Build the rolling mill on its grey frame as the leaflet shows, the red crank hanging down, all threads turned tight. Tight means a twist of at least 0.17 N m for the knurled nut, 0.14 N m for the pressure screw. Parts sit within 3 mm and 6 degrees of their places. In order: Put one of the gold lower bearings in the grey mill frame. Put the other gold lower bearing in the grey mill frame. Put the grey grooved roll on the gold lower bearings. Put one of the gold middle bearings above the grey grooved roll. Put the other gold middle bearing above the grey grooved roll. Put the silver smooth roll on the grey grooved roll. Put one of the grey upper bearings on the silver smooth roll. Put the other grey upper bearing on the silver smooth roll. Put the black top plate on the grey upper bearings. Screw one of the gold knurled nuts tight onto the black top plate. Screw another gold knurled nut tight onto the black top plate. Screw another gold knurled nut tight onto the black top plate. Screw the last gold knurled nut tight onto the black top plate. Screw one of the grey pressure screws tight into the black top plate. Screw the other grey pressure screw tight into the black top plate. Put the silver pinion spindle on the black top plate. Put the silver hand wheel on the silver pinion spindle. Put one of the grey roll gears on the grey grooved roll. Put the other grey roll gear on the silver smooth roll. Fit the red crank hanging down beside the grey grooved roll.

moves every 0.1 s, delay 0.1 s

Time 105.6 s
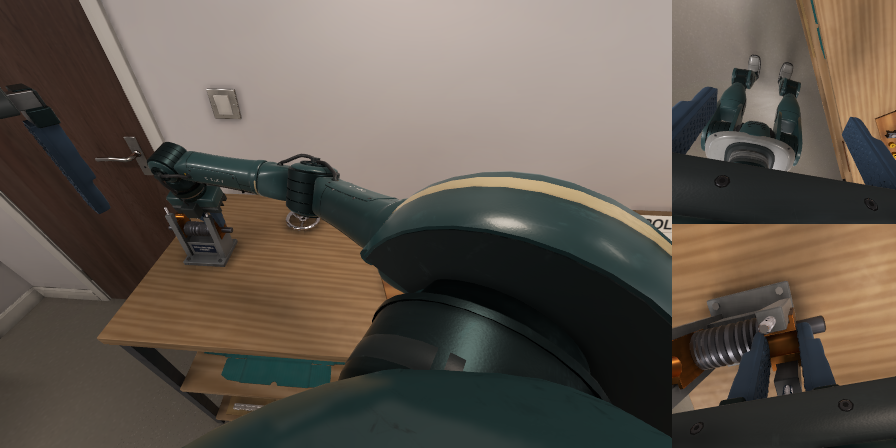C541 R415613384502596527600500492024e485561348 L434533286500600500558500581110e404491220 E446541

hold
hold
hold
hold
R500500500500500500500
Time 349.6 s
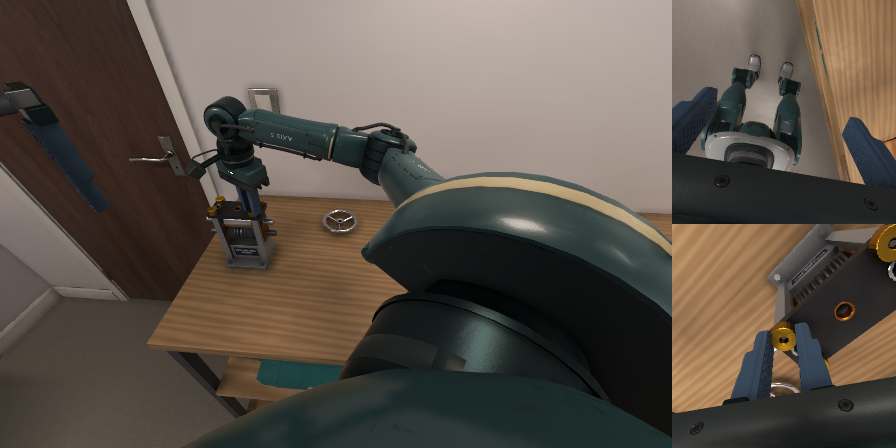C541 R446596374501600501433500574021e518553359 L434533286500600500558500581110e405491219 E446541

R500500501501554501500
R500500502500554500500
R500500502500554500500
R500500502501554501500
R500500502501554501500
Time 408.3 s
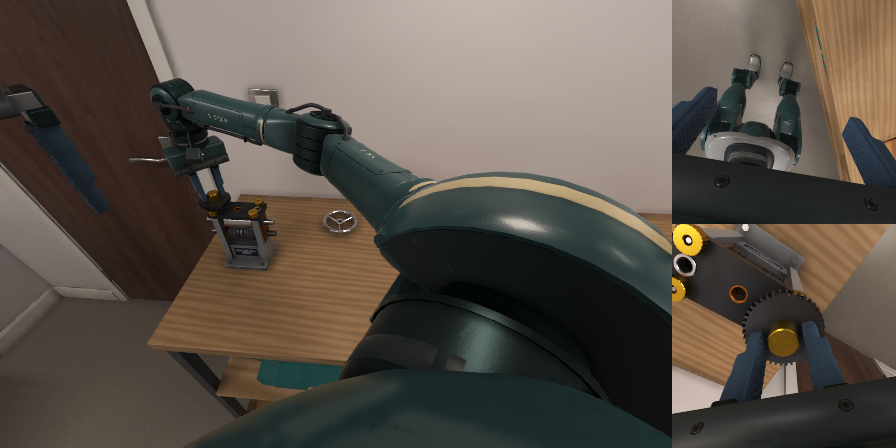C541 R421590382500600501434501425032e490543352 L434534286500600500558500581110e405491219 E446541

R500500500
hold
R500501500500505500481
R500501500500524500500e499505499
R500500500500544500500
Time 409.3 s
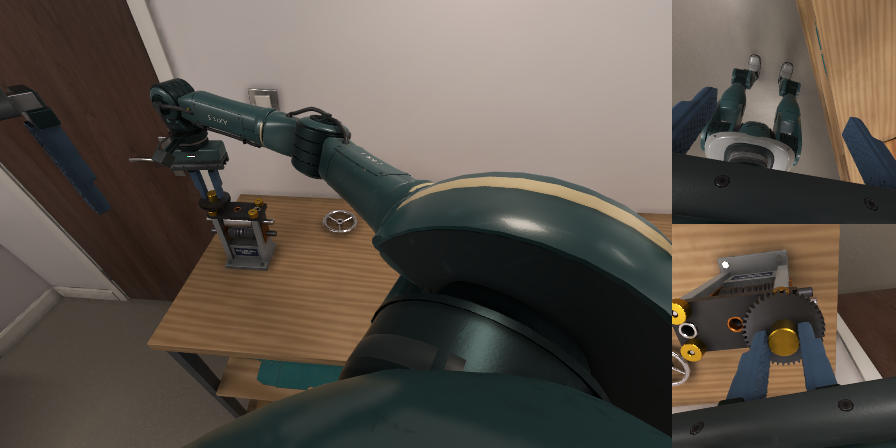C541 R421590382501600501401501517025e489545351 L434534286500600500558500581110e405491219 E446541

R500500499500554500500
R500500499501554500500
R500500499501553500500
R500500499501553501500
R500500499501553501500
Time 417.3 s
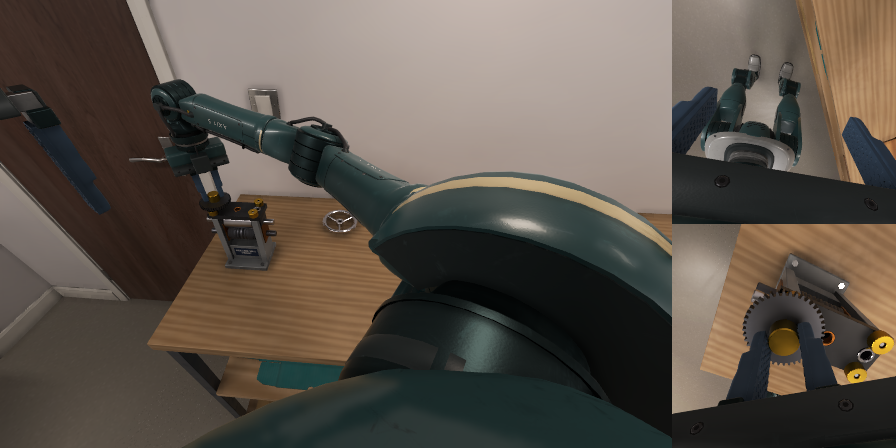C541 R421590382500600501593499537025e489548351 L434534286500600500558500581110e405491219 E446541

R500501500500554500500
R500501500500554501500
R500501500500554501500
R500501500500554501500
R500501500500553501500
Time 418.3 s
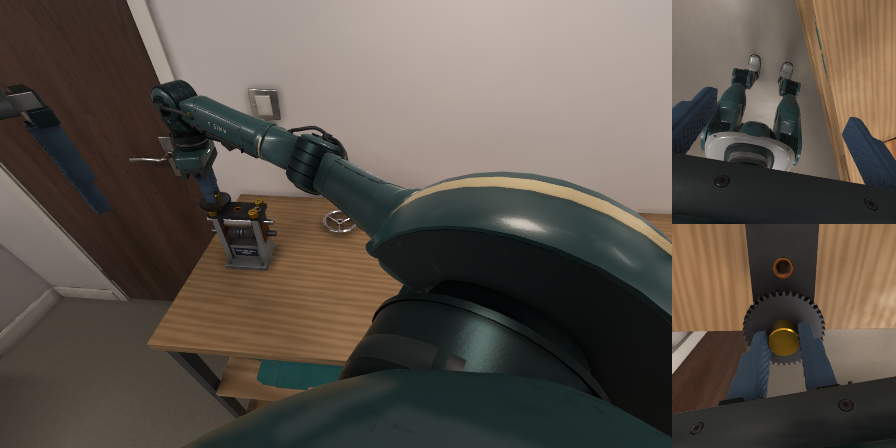C541 R421590382500600501499501400025e487552349 L434534286500600500558500581110e405491219 E446541

hold
hold
R500501500500500500510
R500501500500500500507
R500500500
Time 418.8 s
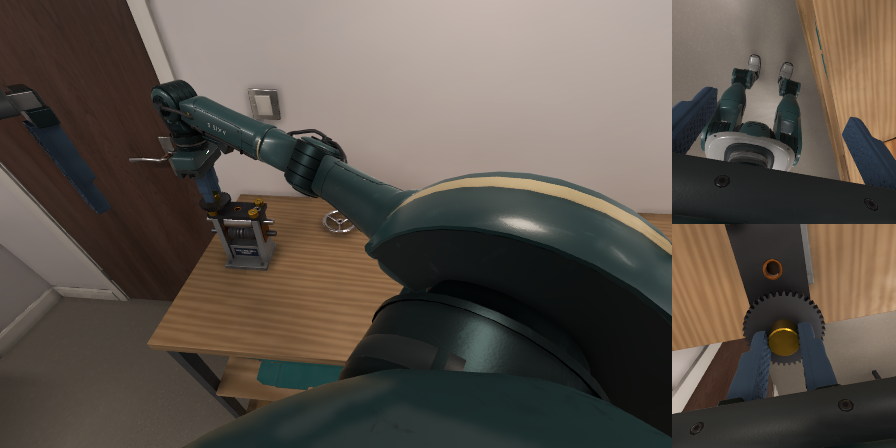C541 R421591382501600501495501400034e487552349 L434534286500600500558500581110e405491219 E446541

hold
R500499500501496500500
R500499500500476500500
R500500500500455500500
R500500500500446500500
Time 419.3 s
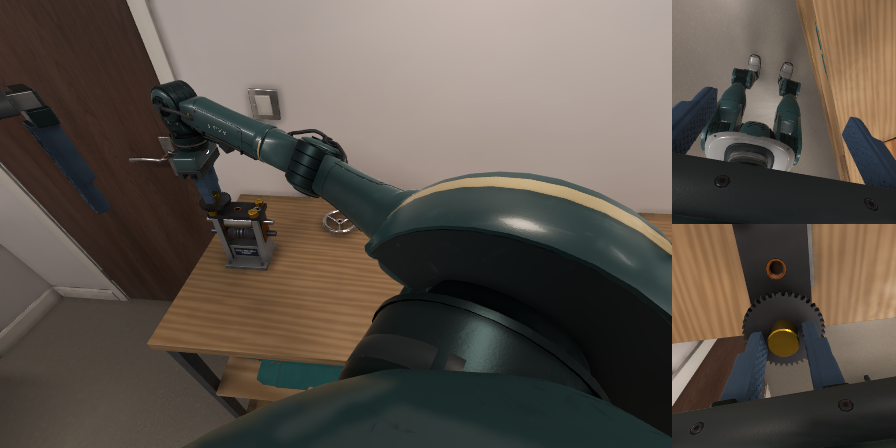C541 R421590382500600501520501402032e488551350 L434534286500600500558500581110e405491219 E446541

R500500500500444500500
R500500500500443499500
R500500500500443499500
R500500500500443500500
R500500500499444500500
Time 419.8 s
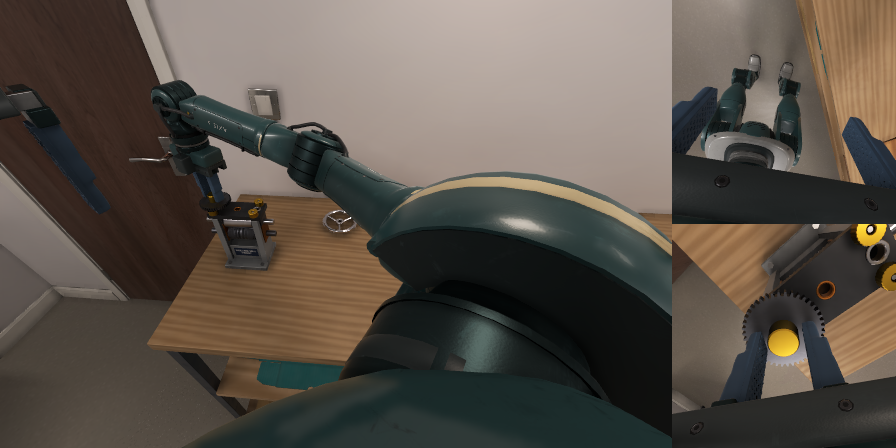C541 R421590382501600501595500469032e489549351 L434534286500600500558500581110e405491219 E446541

R500499500500444499500
R500499500500444500500
R500500500500443500500
R500501500500443500500
R500500500500443499500
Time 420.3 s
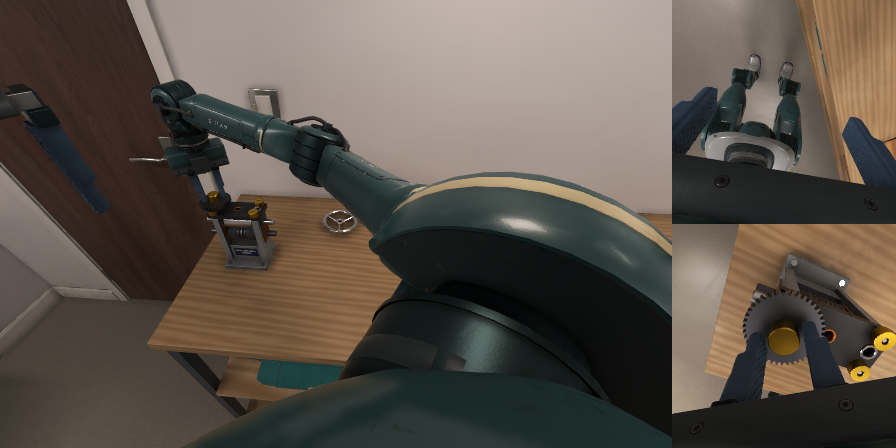C541 R421590382501600501573499568032e489547351 L434534286500600500558500581110e405491219 E446541

R500499500500444499500
R500499500500444500500
R500500501500443500500
R500500501500443500500
R500500500500444499500
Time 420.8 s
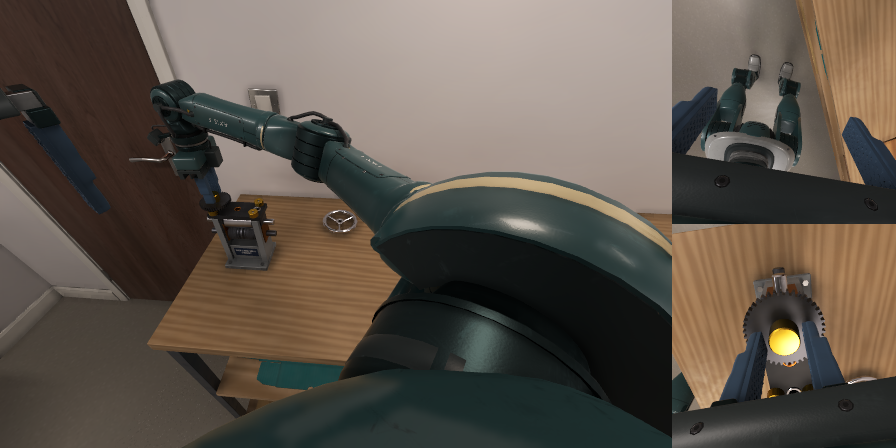C541 R421590382501600502476498597032e490545352 L434534286500600500558500581110e405491219 E446541

R500500499500444499500
R499500499500443499500
R500500500500443500500
R500500500499444500500
R500500501500443499500
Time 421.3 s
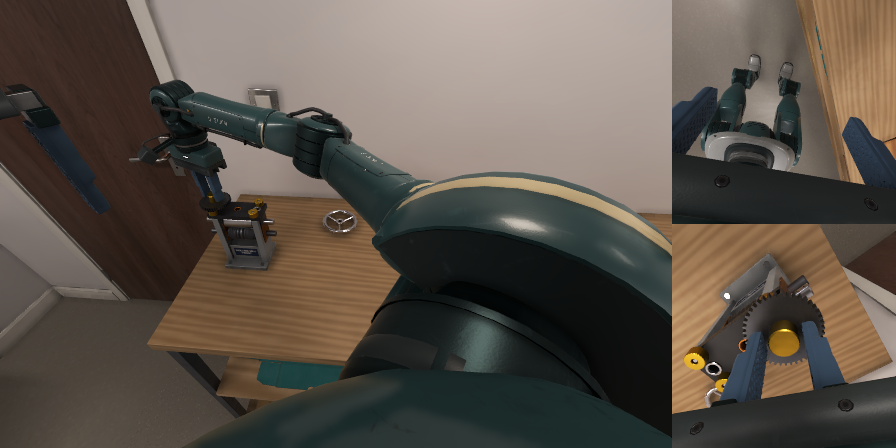C541 R421590382500600502403500526032e490544352 L434534286500600500558500581110e405491219 E446541

R500500500500443499500
R500500500500443499500
R500500500500448500500
R500500500500467500500
hold
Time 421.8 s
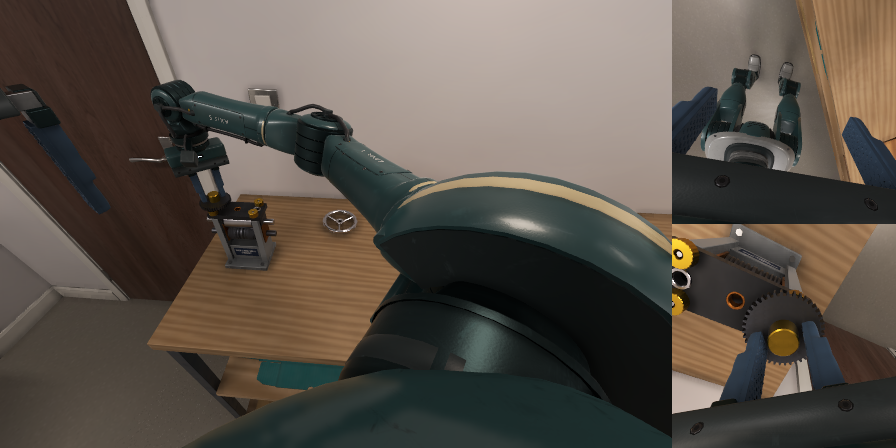C541 R421590382500600502426501433032e491543352 L434534286500600500558500581110e405491219 E446541

hold
hold
R500500500500522500481
R500500500500543500500
R500500500500550500500e498506498
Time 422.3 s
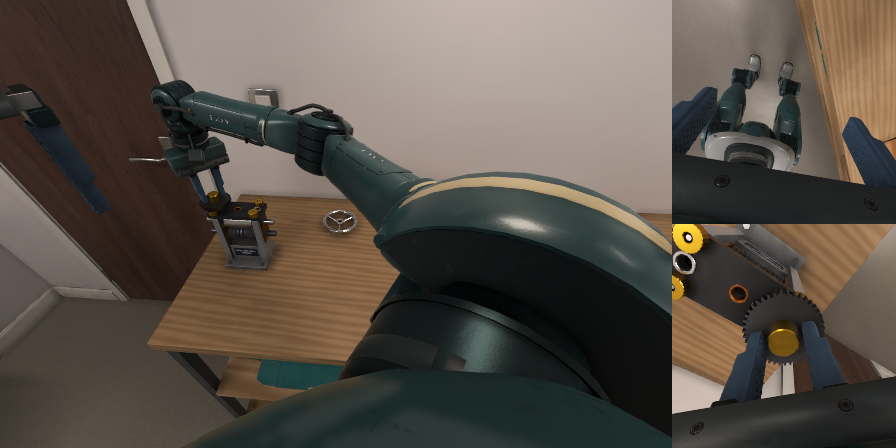C541 R421590382500600502415501448026e490543352 L434534286500600500558500581110e405491219 E446541

R500500500500551501500
R500500500500552501500
R500500500500552501500
R500500500500551501500
R500500500500551501500
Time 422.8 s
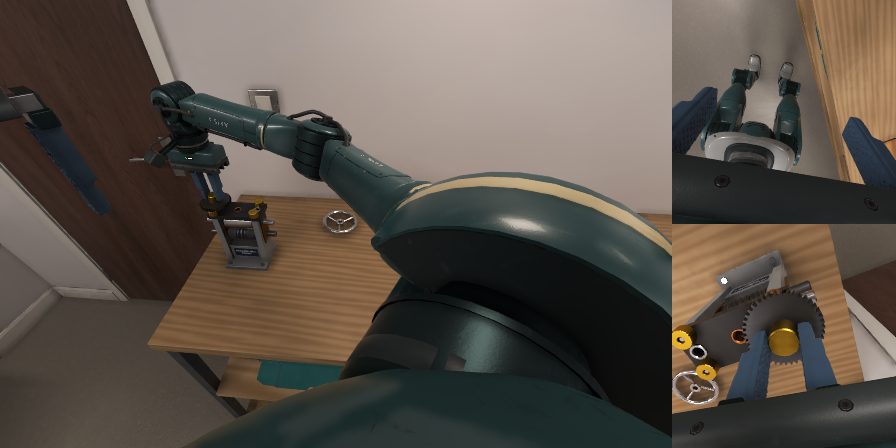C541 R422591382501600502408500540025e490546352 L434534286500600500558500581110e405491219 E446541

R500500500500552501500
R500500500500551501500
R500500500500551501500
R500500500501552501500
R500500500501552501500
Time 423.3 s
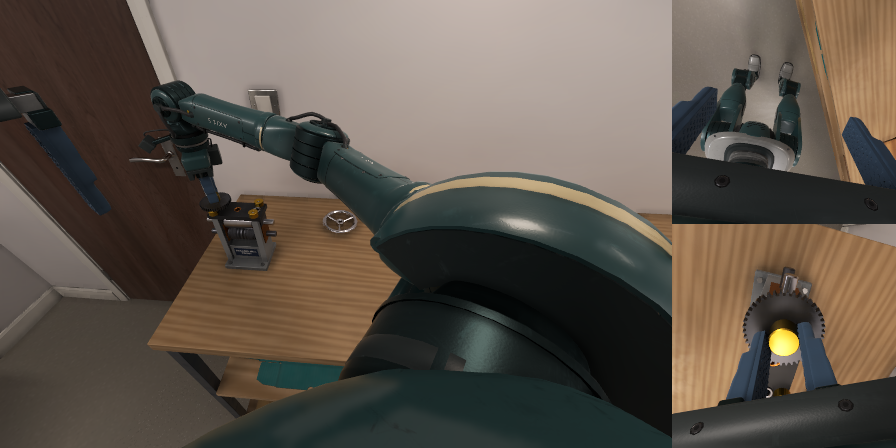C541 R421591382501600501481499598025e489546351 L434534286500600500558500581110e405491219 E446541

R500500500501551501500
R500500500500551501500
R500500500500550500500
R500500500500541500500
R500500500500531500500
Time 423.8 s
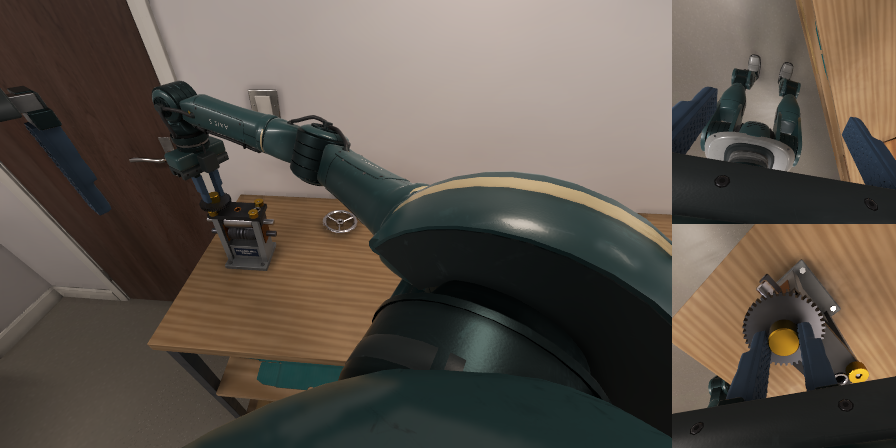C541 R421591382501600501568499573025e489548351 L434534286500600500558500581110e405491219 E446541

R500500500500525500500
R500500500500524500500
R500499500500525500500
R500499500500524500500
R500499500500518500500
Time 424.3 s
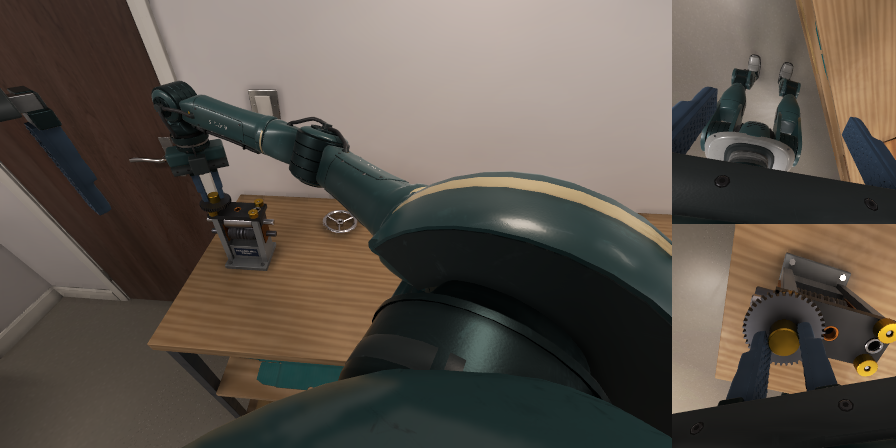C541 R421591382501600501594499533025e489548351 L434534286500600500558500581110e405491219 E446541

R500500500500498500500
hold
hold
hold
hold
R500500500500509500500
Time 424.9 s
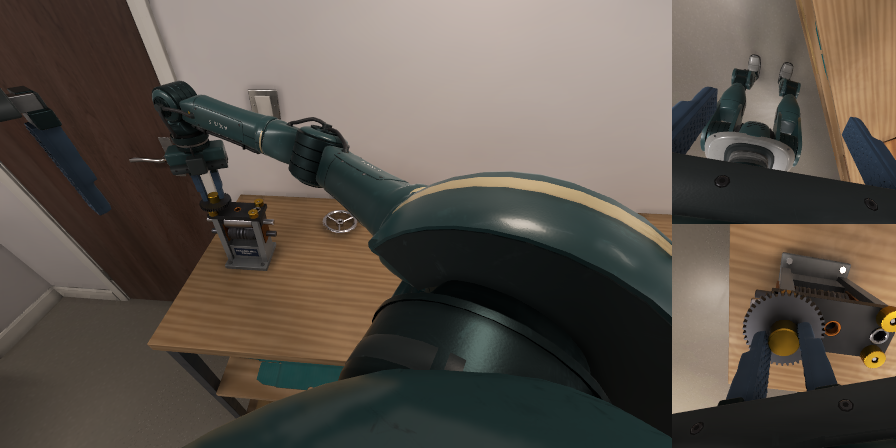C541 R421591382501600501595499530025e489548351 L434534286500600500558500581110e405491219 E446541

R500500500500520500500
R500500500500525500500
R500500500500526500500
R500500500500526500500
R500500500500524500500
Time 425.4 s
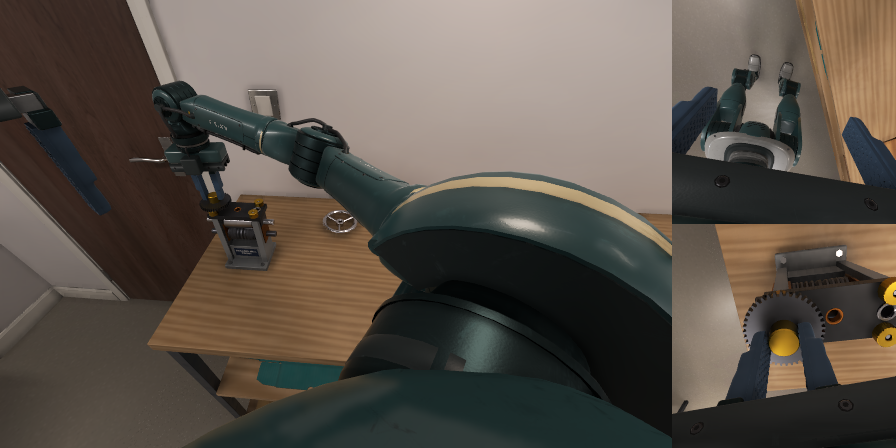C541 R421591382500600500600500494026e489549351 L434534286500600500558500581110e405491219 E446541

R500500500500515500500
hold
R500500500
hold
R500500500500502500510
hold
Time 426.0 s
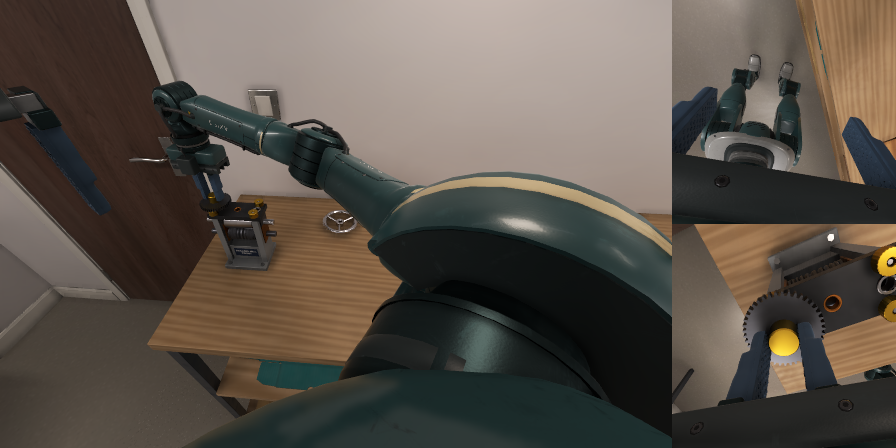C541 R421591382500600500597500477025e489549351 L434534286500600500558500581110e405491219 E446541

hold
hold
R500499500
R500496500
R500492500
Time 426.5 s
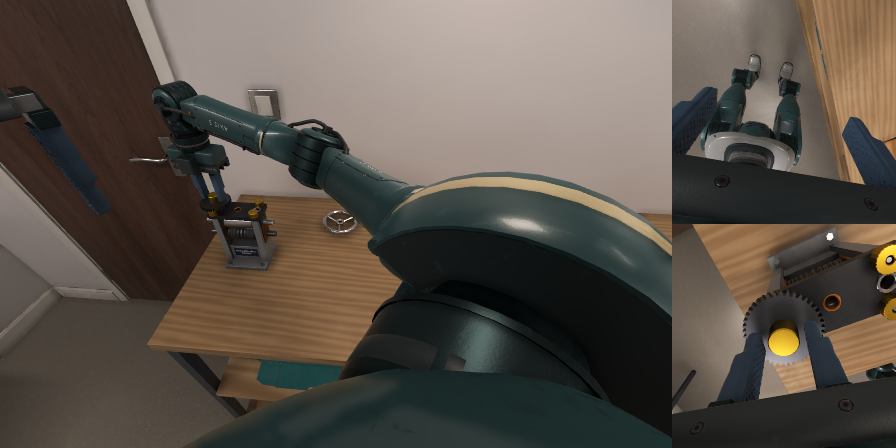C541 R421590382500600500597500475035e489548351 L434534286500600500558500581110e405491219 E446541

R500490500
R500489499
R500489499
R499490500
R500495500
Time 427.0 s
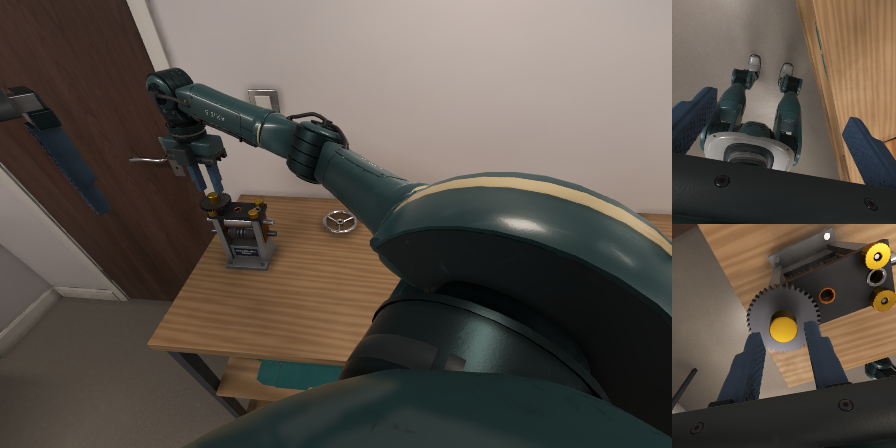C541 R421584382500600500597500475035e488546351 L434534286500600500558500581110e405491219 E446541

hold
hold
hold
R500500500 B496498500
B486492500
B472484499
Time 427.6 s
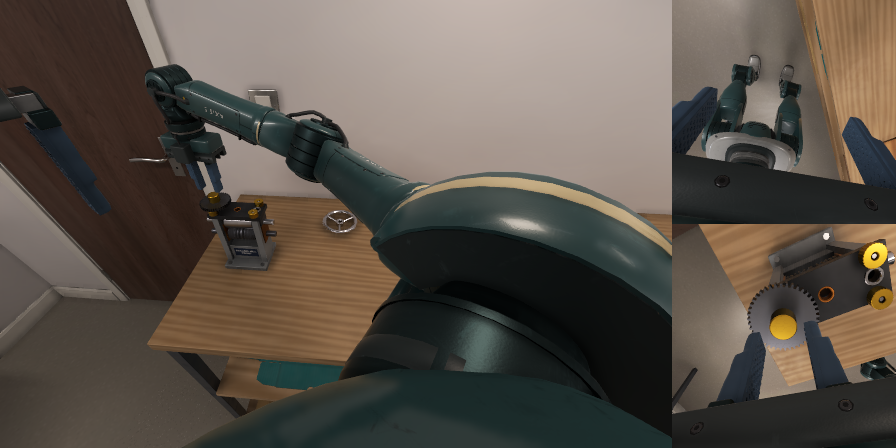C541 R422585382501600500597499475035e490545350 L434534286501600500558500581110e407491219 E446541

B461479499
B457477499
B462479500
B473485500
B488494500
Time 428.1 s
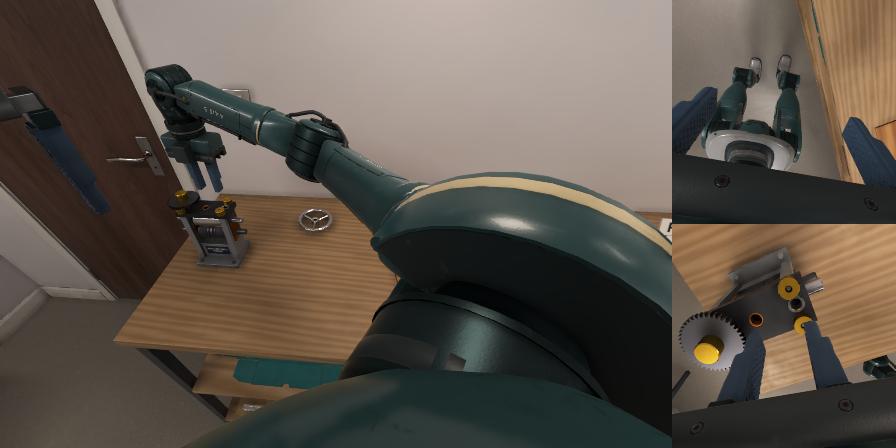C541 R421584382500600501597500475035e488546351 L434534286500600500558500581110e405491219 E446541

hold
hold
hold
hold
hold
